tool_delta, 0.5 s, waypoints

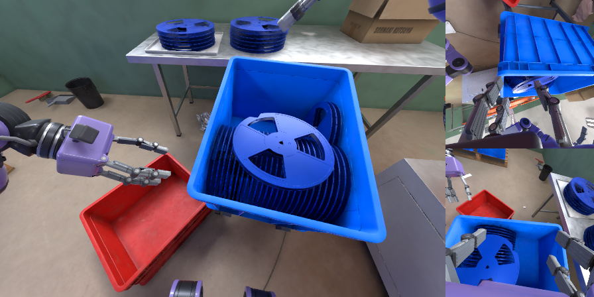R 132 69 427, -59 76 28, 31 -12 94, 128. L -161 310 203, 74 65 17, -11 -14 98, 64. Camera 1061, 0 78 63, 100 0 0

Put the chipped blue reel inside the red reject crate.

R500500500500500500500 L375515604516535557500
